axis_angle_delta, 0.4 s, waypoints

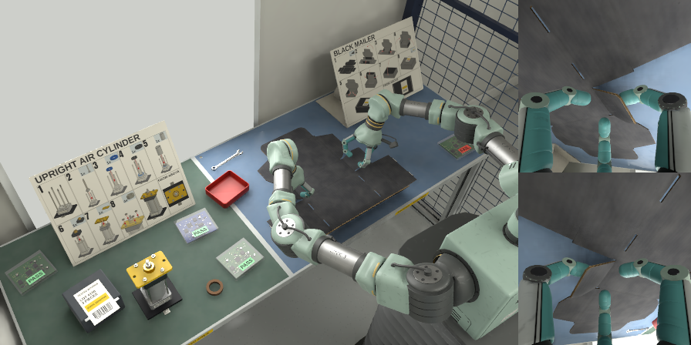R 644 -135 31, -2 27 -96, -6 96 27, 44, tips 0 -30 133, 27 15 133, -26 15 132. L 627 142 34, 2 -28 -96, -5 96 -28, 44, tips 0 30 133, 26 -15 132, -26 -15 132. Base. Camera -206 805 1318, 56 -35 -75, -52 -86 2

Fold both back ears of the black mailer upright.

right position: -0.2 3.9 3.4; rotation: 1.00 0.07 -0.01 2.9; gripper: 4.5; thumb: 0.0 0.0 0.0; index: 0.0 0.0 0.0; middle: 0.0 0.0 0.0
left position: 0.2 -3.9 3.3; rotation: -1.00 -0.07 0.01 3.0; gripper: 4.4; thumb: 0.0 0.0 0.0; index: 0.0 0.0 0.0; middle: 0.0 0.0 0.0
base: 0.0 0.0 0.0
